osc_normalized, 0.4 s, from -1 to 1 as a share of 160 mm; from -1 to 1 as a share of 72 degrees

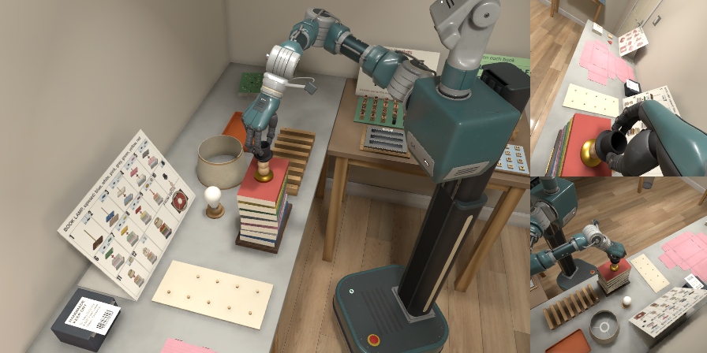R 495 -119 338, -2 1 -100, 81 59 -1, 31, tips 13 24 124, 24 69 125, 6 70 125, -10 42 57, -22 41 51. Base. Camera 690 729 1054, -16 -70 -69, -97 24 -1

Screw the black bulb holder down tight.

[0.008, -0.002, -0.002, -0.006, -0.001, -0.578, 0.66, 0.008, -0.004, -0.002, 0.000, 0.000, 0.000, 0.000, 0.000, 0.000, -0.001, 0.007, -0.006, 0.000, 0.000, 0.000, 0.000, 0.000, 0.000]
